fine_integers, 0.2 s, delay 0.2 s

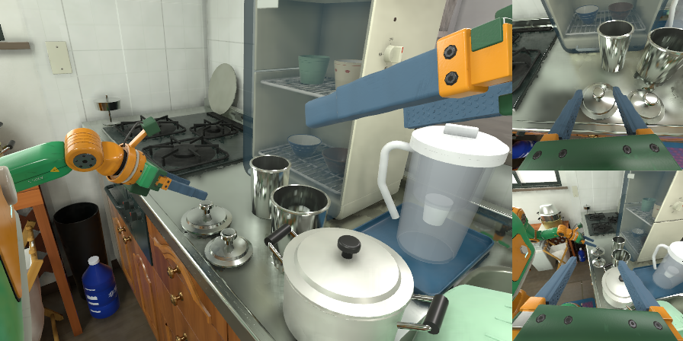R 357 -134 1210, 17 90 -40, 97 -23 -10, 80. L 404 288 948, 81 8 -58, 9 -100 0, 58. Camera 159 -257 1265, 55 72 -42, 80 -59 2
35671,-13377,121007,-17303,-12742,-10256,8000,40358,28809,94776,-27541,-1291,-14170,5770

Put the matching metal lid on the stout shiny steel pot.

35605,-13393,121030,-17302,-12749,-10274,8000,42475,29088,92153,-27539,-1305,-14144,5770
